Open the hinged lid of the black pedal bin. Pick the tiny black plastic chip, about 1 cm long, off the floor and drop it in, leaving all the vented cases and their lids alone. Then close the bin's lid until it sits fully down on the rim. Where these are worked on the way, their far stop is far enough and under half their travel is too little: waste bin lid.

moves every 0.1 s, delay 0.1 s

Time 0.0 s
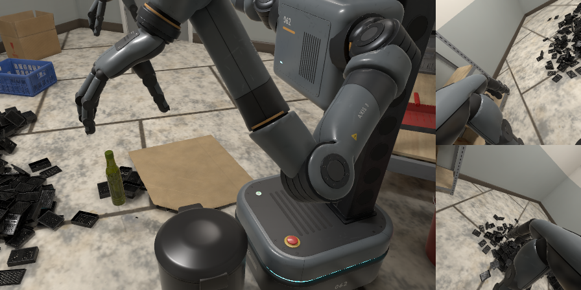C533 R433562485499600500407499464096t517487622i529606624m506607625r482607621e491549568 L463568375501600501594499535096t517513622i529394623m506393625r482393621e540588360

hold
R500501500 L500501500
R500504500e500504500 L500504500e500504500
R500508500e500509500 L500509500e500509500
R500513500e500514500 L500513500e500513500
R500516500e500517500 L500516500e500517500
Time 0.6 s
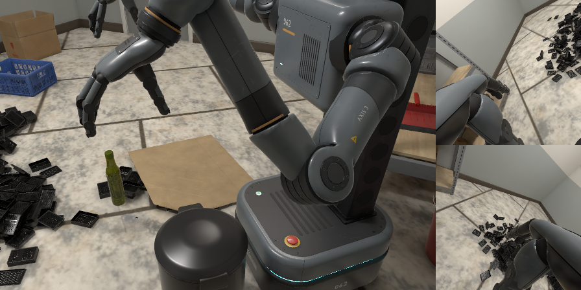C533 R433565485499600500407499464096t517487622i529606624m506607625r482607621e491553569 L463571375501600501594499535096t517513622i529394623m506393625r482393621e540592360

R500520500e500519500 L500520500e500520500
R500523500e501521501 L500524500e501523500
R500527500e501523501 L500527500e503525500
R500524500e501522501 L500523500e502523500
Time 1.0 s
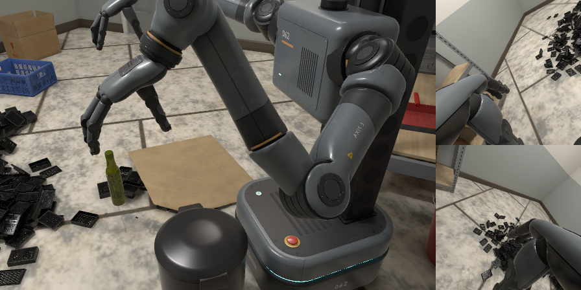C533 R433573485499600500407499464096t517487622i529606624m506607625r482607621e491559569 L463579375501600501594499535096t517513622i529394623m506393625r482393621e540599360

R500520500e500520500 L500519500e500520500
R500519500e500520500 L501519500e500520500
R500521500e500520500 L501521500e500521500
R500521500e500521500 L500521500e500521500
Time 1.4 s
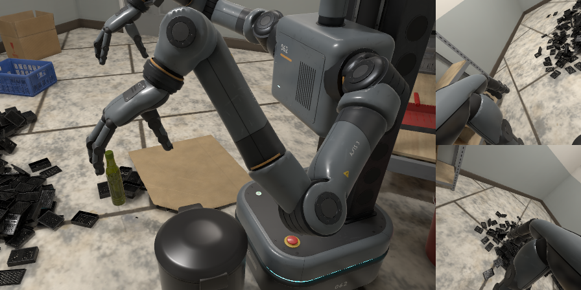C533 R433584485499600500407499464096t517487622i529606624m506607625r482607621e491571569 L464590375501600501594499535096t517513622i529394623m506393625r482393621e541611360

R500519500e500521500 L500520500e499520500
R501520500e500521500 L500520500e499520500
R500522500e500522500 L500521500e500521500
R500521500e500521500 L500520500e500521500
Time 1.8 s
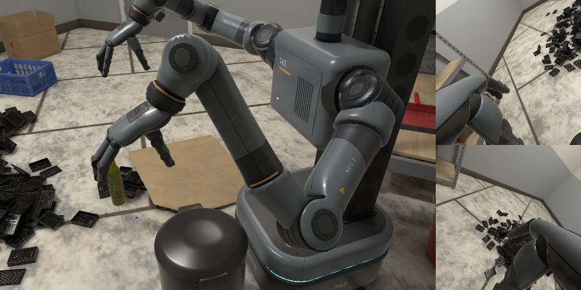C533 R433593485499600500407499464096t517487622i529606624m506607625r482607621e491580569 L463599375501600501594499535096t517513622i529394623m506393625r482393621e541620360

R500521500e500521500 L500521500e500521500
R500520500e500521500 L500520500e500521500
R500519500e500520500 L500520500e500520500
R500520500e500520500 L500520500e500520500
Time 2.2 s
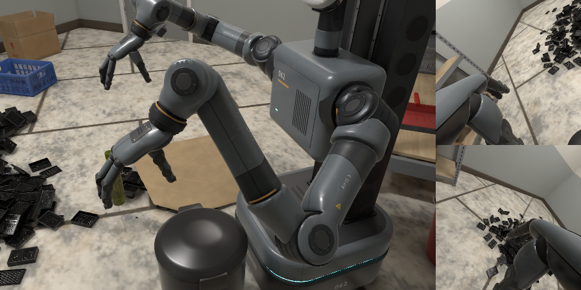C533 R433602485499600500407499464096t517487622i529606624m506607625r482607621e491589569 L463608375501600501594499535096t517513622i529394623m506393625r482393621e541629360

R500520500e500520500 L500520500e500520500
R500521500e500520500 L500520500e500521500
R500521500e500521500 L500521500e500521500
R501521500e500521500 L500521500e500521500
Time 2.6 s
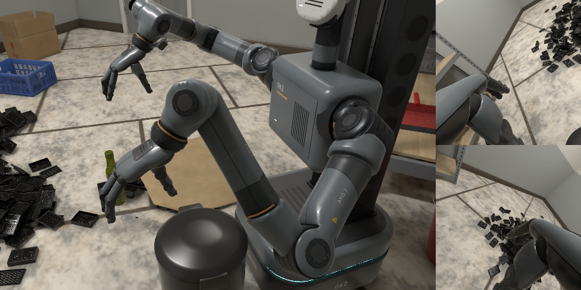C533 R433611485499600500407499464096t517487622i529606624m506607625r482607621e491598569 L463617375501600501594499535096t517513622i529394623m506393625r482393621e541638360

R500520500e500521500 L500520500e500520500
R500519500e500520500 L501519500e500520500
R500519500e500520500 L500520500e500520500
R500519500e500520500 L500520500e500520500
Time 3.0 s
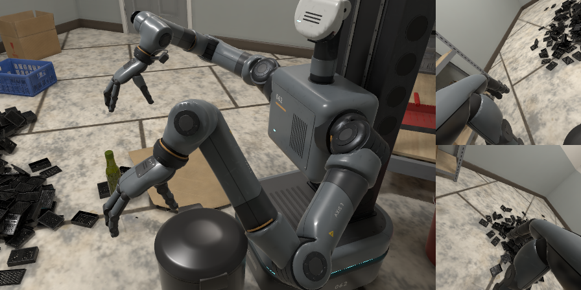C533 R433620485499600500407499464096t517487622i529606624m506607625r482607621e491607569 L464626375501600501594499535096t517513622i529394623m506393625r482393621e541647360

R500520500e500520500 L500520500e500520500
R500519500e500520500 L500519500e499520500
R500519500e500521500 L500519500e499520500
R500517500e499521499 L500517500e498518500
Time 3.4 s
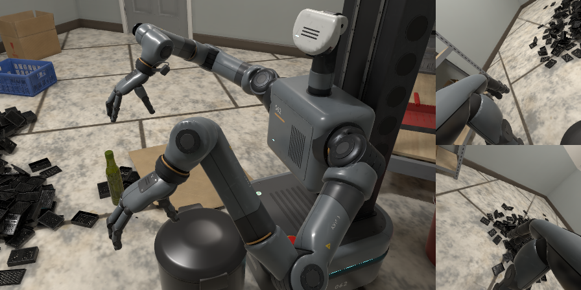C533 R433629485499600500407499464096t517487622i529606624m506607625r482607621e491616569 L463635375501600501594499535096t517513622i529394623m506393625r482393621e541656360

R500514500e499519499 L500513500e497516500
R500510500e499513499 L500509500e498511500
R501505500e500506500 L500505500e500506500
hold
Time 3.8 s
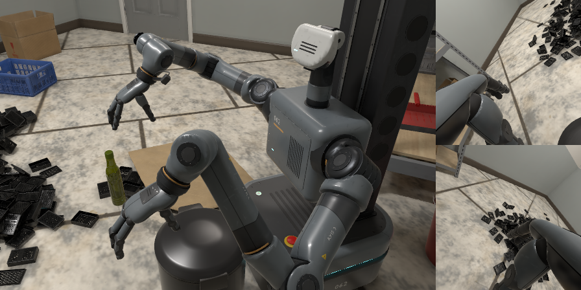C533 R433634485500600500407499464096t517487622i529606624m506607625r482607621e491621568 L463640375501600501594499535096t517513622i529394623m506393625r482393621e540660360

hold
hold
hold
Rm500495500r500499500
Rm500471496r502482501
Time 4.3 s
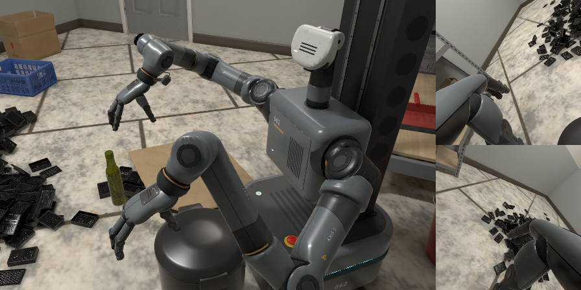C533 R433634485499600500407499464096t517487622i529606624m506606625r482607621e491621568 L463640375501600501594499535096t517513622i529394623m506393625r482393621e540660360

Rm500447478r504452490
Ri500499500m500447461r505438462
Rm500468457r503457451
Rm500489472r501483462
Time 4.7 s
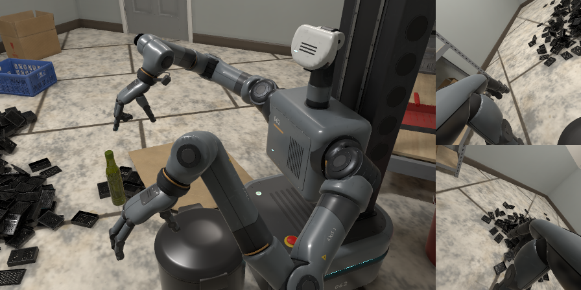C533 R433634485499600500407499464071t517487622i529605624m506546588r487543587e491621568 L463640375501600501594499535096t517513622i529394623m506393625r482393621e540660360

Rm500499489r500497480
Rm500500496r500500492
R500502501t500502501i499494502r500500496 L500500501t500498501i500502501m500502500r500502500
R498511504500502500500t500507502i499487502m500499499r500500498 L501500508499502499500t500493502i499507501m500508500r501508500e500495497
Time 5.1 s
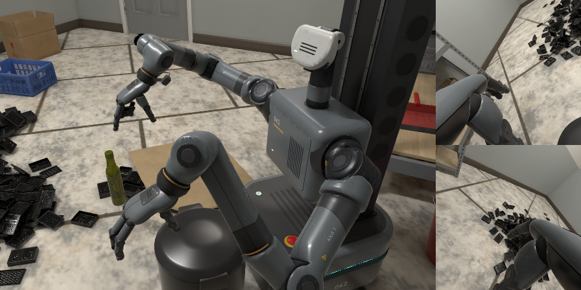C533 R433634485499600500407499464070t517487622i529604624m506544575r487541568e491621569 L463640375501600501594499535096t517512622i529394624m506393625r482393621e540660360

R497523509500505500500t500511502i499485499 L502500518497504497500t500489501i499511501m500512500r501512500e500488493
R495539514500508500500t500511501i499489497 L503501530495506495500t500490501i499512500m500512500r501512500e498479490
R494550518500509500500t500511498i499491490 L503501540493509493500t500488500i499511500m500512500r501512500e494471490
R493556521500511500500t500510493i499489485 L503503547492511492500t500489500i499512500m500512500r501512500e489465493
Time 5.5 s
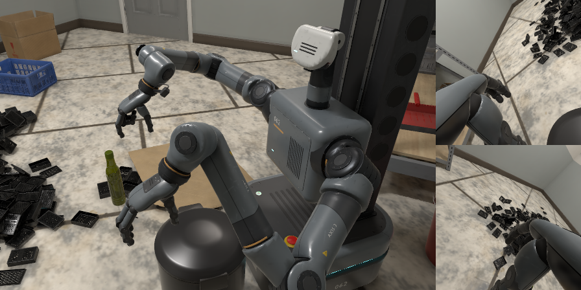C533 R431650491500600500403500474047t517501624i527586621m506544575r487540567e497622574 L465641387508599493596494526075t517499624i528409625m506408625r483408621e539652357

R494557521500512500500t500511487i499489488 L505504551491512491500t500489500i499512500m500512500r501512500e484462499
R493557520500511500500t500511486i499490494 L505506553490513489500t500489500i499512500m500512500r501512500e479460505
R493557519500511500500t500510490i499490498 L505507554489515488500t500489500i499512500m500512500r501512500e475460512
R493558518500512500500t500511495i499489499 L505510553489516488500t500490500i500505500m500511500r501507500e473462519
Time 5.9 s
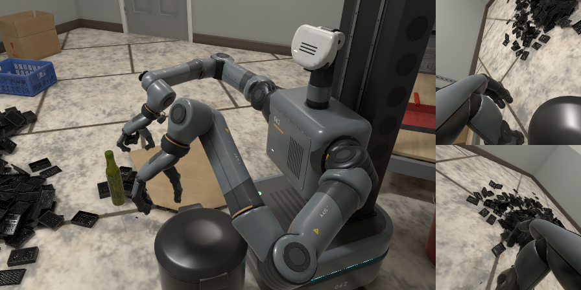C533 R428675500500600500400500492025t517515609i526572609m506544575r487540567e501625577 L467643409520595474598481508046t517486624i526424625m506423625r485424621e530635358

R492557518500513501500t500510499i499495500 L505512553489516487500t500491500i500505500m500505500r500505500e471465526
R492557518500513501500t500509500i500498500 L504514550488517487500t500499500i500503500r500503500e473464531
R492557517500514500500t501503499i500496498m500500499r500500499 L504515546487518487500t501487497i499512498m500504499e477462532
R492557516500514500500t500496500i500498500m500501500r500500501 L505516540488517487500t500498500i500502500m500501500e480465535
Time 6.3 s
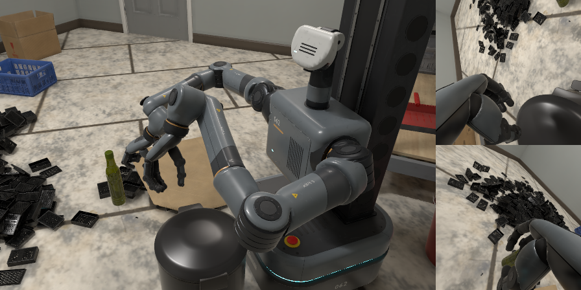C533 R424700507500600500401500512011t517526608i526565608m506544575r487540566e501635576 L469649429528582450592462489031t517477623i526431624m506429624r485429621e518619371

R491557516501514501500t499500500m500501500r500500501 L504518537488517487500t500490498i500505499m500504499e483469536
R490558515501515501500t500503500m500500501 L504520532488517487500t499504501i500495501m500499500e485475538
R490558514500516500500 L504519529488517487500e488476540
R490558512500516500500t501503499i500497499m500499500r500500499 L504520525488517487500e491478540
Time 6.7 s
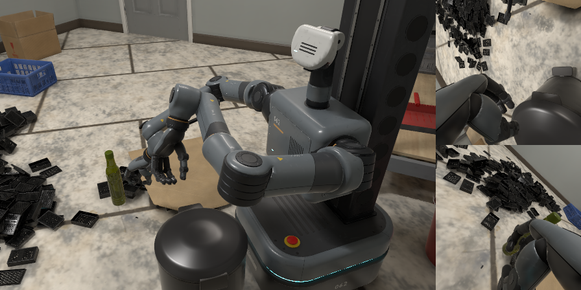C533 R420725514501600500406501533010t517527608i526564609m506544575r487540567e499650571 L471656443528564429577441477028t517475623i526431625m506431624r485429621e511607388

R489558511501516501500t501510496i499489495m500500497r500500497 L504520522487517487500i500499500e493481541
R489558510501511501500t500501500i500499500m500500499r500500499 L504521518487517487500e496484540
R489558508500505501500i500504501r500500501 L504521516488517487500e498487540
R489551506 L504521512488517487500e500489539
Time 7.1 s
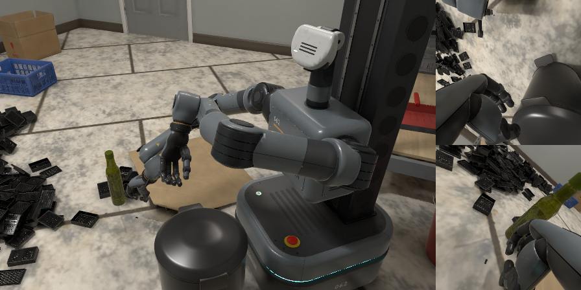C533 R415751518500600500412501548005t518530607i525561608m506544574r487540566e497664562 L473665451518543412557422473030t517477624i526430625m506430624r485429621e509600406

R490541503i500503501m500500501 L504520509488517487500e500496535
R492529501 L504520507488517487500e498507528
R494521500e494507486 L504520505487517487500
R496510500e495501492 L504519502487517487500
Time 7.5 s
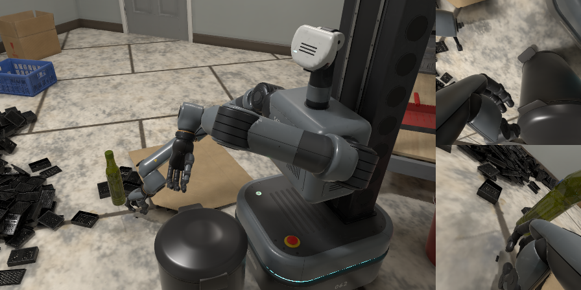C533 R412766519500600500412500548008t518529607i525564609m506544575r487540567e495671554 L474673454501523403533408478030t517477624i526430625m506430624r485429621e509601419

L504518500487517487500
L504516498487517487500
R500500500 L504515496487517487500e498514508
L504512496489514489500e498513504
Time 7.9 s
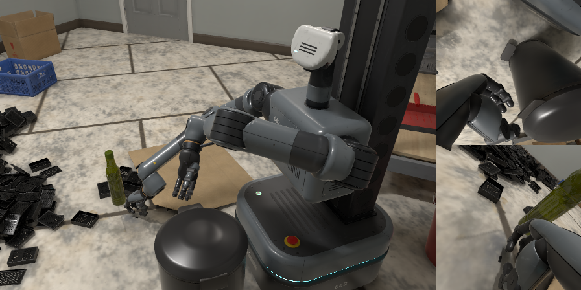C533 R412766519500600500412500548008t518529607i525564609m506544575r487540567e495670554 L475680453478506403509401492030t517477624i526430625m506430624r485429621e508607425

L504509496492511491500e497513500
L503508495495507495500e498508498
L503508493498503498500e500500500
L502505495e501496501
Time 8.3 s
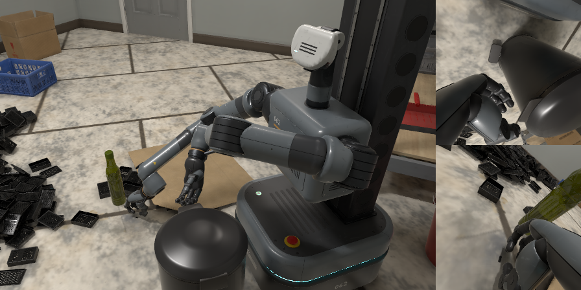C533 R412766519500600500412500548008t518529607i525564609m506544575r487540567e495671554 L476683451468500405500400500030t517477624i526430625m506430624r485429621e507610425

L501501498500500500500
hold
hold
L501500495t500495500i500505500m500504500r500505500
L503501489m500510500r501510500
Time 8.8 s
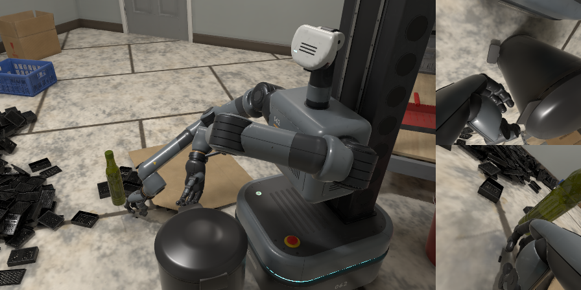C533 R412766519500600500412500548008t518529607i525564609m506544575r487540567e495671554 L476684450467500405500400500030t517477624i526430625m506430624r485429621e507609425

L504501486t500495500i500505500m500506500r500505500
L505501487t500496500i500505500m500505500r501506500
L504501490t500496500i500505500m500503500
L502501493t500496500
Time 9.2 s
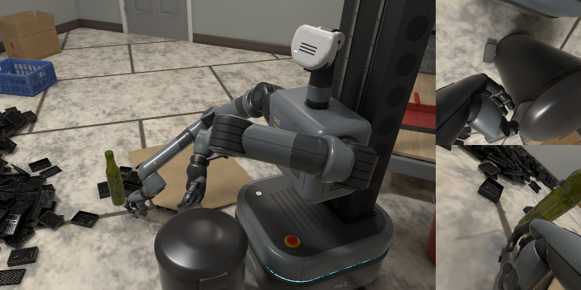C533 R412766519500600500412500548008t518529607i525564609m506544575r487540567e495671554 L478684444467500405500400500017t517471624i525437625m506438624r486438621e507608420

L501498496501499500500t500497499i500502499m500501500
L500493498503500501500t501488497i499507498m500503499
L500486499505500502500t500498500i500501500m500501500
L501478499508500503500t501492498i500504499m500502499r500505500
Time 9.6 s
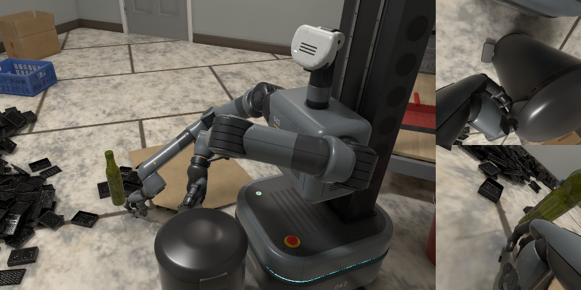C533 R412766519500600500412500548008t518529607i525564609m506544575r487540567e495671554 L478682443467503405501400497005t517463622i525442624m506441624r486440621e507605417

L502468496512501504500t500505502i500498501m500499501r500500499
L502459493516501505500t500504501r500499500
L503456490517500505500i500498501m500499501
L504456487517500505500i500499500e523472453
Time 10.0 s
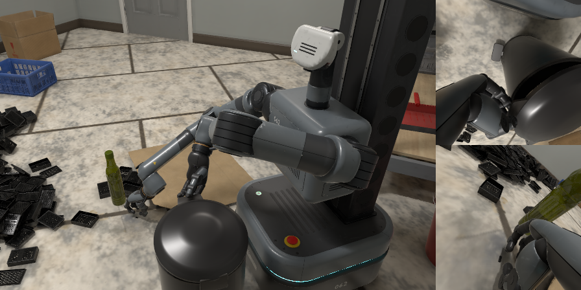C533 R412766519500600500412500548008t518529607i525564609m506544575r487540567e495671554 L479668441466519408507403477009t517465623i525440625m506439625r486440621e513594400

L505458484517500506500
L506459481517500506500m500501499
L507461478517500506500
L508462476517500506500i500501500
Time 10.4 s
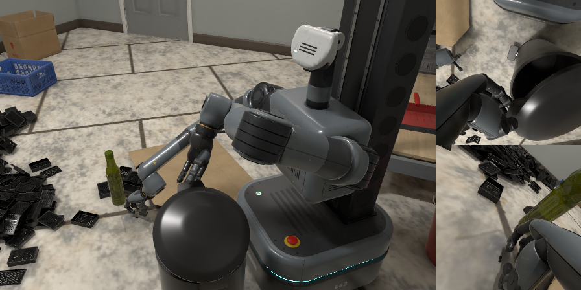C533 R412766519500600500412500548008t518529607i525564609m506544575r487540567e495671554 L481651434462540416515413452011t517466623i525439625m506439625r486440621e526586378

L508464473517500505500
L509466471517501505500m500502499
L509469469517500506500i500501499e557504458
L510471468516500506500i500502499
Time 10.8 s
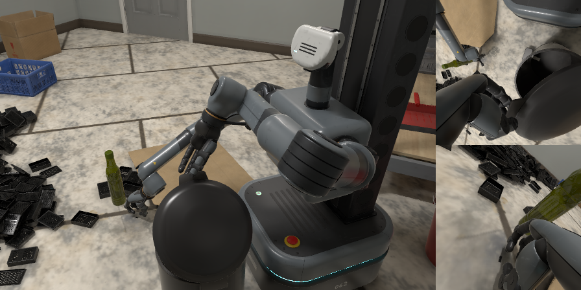C533 R412766519500600500412500548008t518529607i525564609m506544575r487540567e495670553 L484636423457557430521431431011t517466623i525439625m506439625r486440621e549587358

L509476470515500505500m500502499
L508481472513500504500e546520478
L508483473512500504500e535531480
L508485472512499504500e534533482
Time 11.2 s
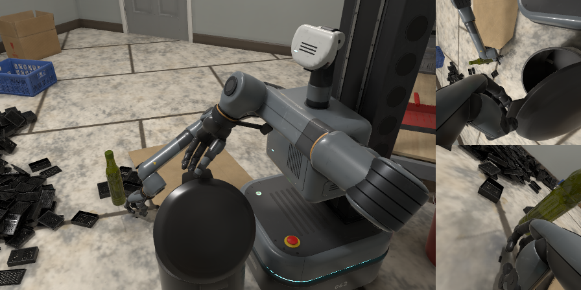C533 R412766519500600500412500548008t518529607i525564609m506544575r487540567e495671554 L488627411452567444525449417010t517466623i525440624m506440624r486440621e570596347

L509487471512499504500m500501500e544520491
L510488469513500504500
L511488464515500504500i500499500
L512488459516500505500
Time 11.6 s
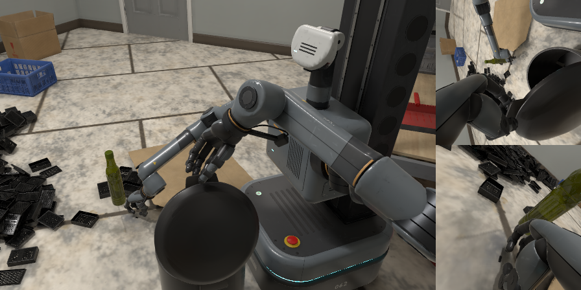C533 R412766519500600500412500548008t518529607i525564609m506544575r487540567e495671554 L492621398447574458528469409010t517466623i525440624m506440624r486440621e595600347

L513491458517500506500
L513494460516500506500
L511497465514500505500
L508498473511500504500
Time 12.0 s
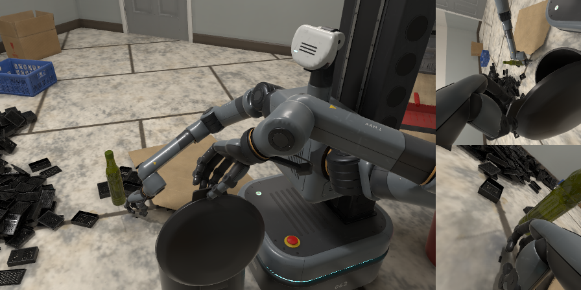C533 R412766519500600500412500548008t518529607i525564609m506544575r487540567e495671554 L497618381440577477530494405010t517466623i525440624m506440624r486440621e617597359

L506500481507500503500
L504500489504500501500m500499500
L502500495502500500500
hold
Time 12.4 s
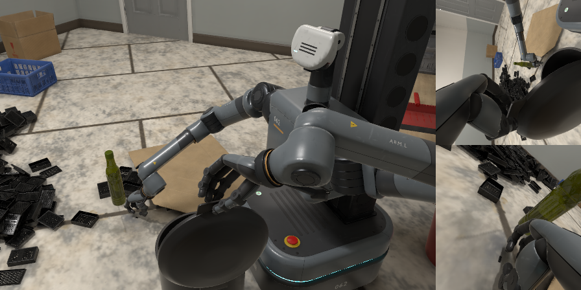C533 R412766519500600500412500548008t518529607i525564609m506544575r487540567e495671554 L499617374437576485529505405010t517466623i525440624m506440624r486440621e620598361

hold
hold
hold
R498505500
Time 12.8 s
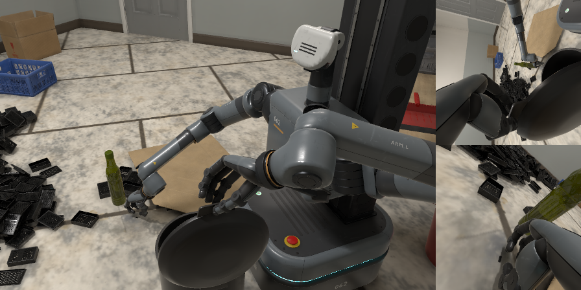C533 R412766519500600500412500548008t518529607i525564609m506544575r487540567e495671554 L500618374437576485529505405011t517466623i525440624m506440624r486440621e620598361

R496510500e494501491
R496512500e492500489
R496510500e494501490
R498509500e495501493
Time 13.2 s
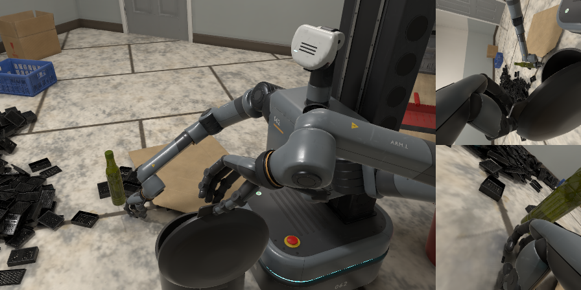C533 R410770519500600500412500548008t518529607i525564609m506544575r487540567e492671549 L500617374437576485529505405011t517466623i525440624m506440624r486440621e620598361

R499505500e496499496
hold
Rt500500501
Ri500501501
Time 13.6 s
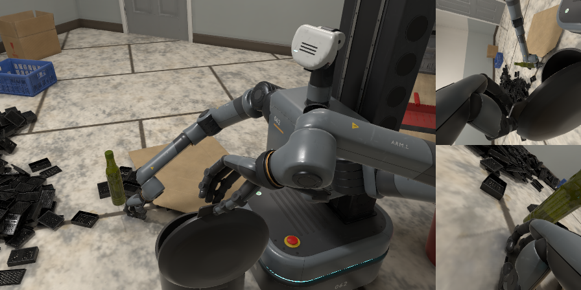C533 R410772519499600500412500548008t517529607i525563608m506544575r487540567e491671549 L500618374437576485529505405011t517466623i525440624m506440624r486440621e620598361

hold
Rt500502501i500498501
Rt500504501i500496501
R501502500i500496500
Rt500503500i500495500
R501502500t500502500i500495500
